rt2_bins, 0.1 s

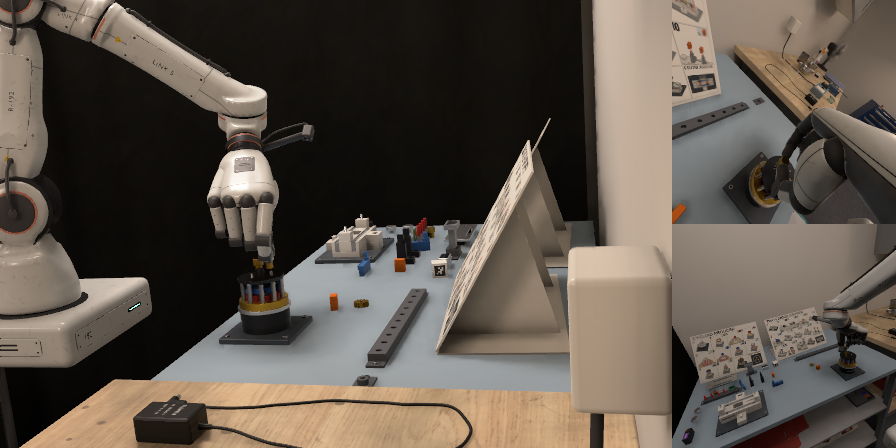R 491 27 123, 3 -4 -100, 27 -96 5, 3, tips 24 49 154, 25 83 156, 9 63 91, -14 60 81, -31 59 74. Base. Camera 948 -1182 424, -26 95 -19, 96 25 -9

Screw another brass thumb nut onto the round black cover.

0 128 128 128 128 129 128 254 128 128 128 128 128 128 128 128 128 128 128 128 128 128 128 128 128 128
